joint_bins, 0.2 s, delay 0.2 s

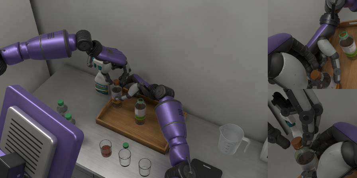R joints 72 12 -57 62 99 -54 19, 889 139 122, -41 71 -57, 87 50 0, 54, tips 27 41 217, 42 121 219, 11 122 219, -18 75 98, -39 73 89. L joints 113 33 -99 83 101 -57 8, 885 146 232, -1 0 -100, -73 68 1, 38, tips 26 -50 218, 42 -114 219, 11 -114 219, -17 -70 115, -38 -69 103. Torso joints 433. Camera -193 -586 1491, 61 34 -72, 49 -87 0

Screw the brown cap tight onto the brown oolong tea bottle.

128 128 128 128 128 128 128 59 128 128 128 128 128 128 128 128 128 128 128 128 128 128 128 139 121 115 137 106 119 192 58 128 128 128 128 128 128 128 128 128 128 128 128 128 128 128 128
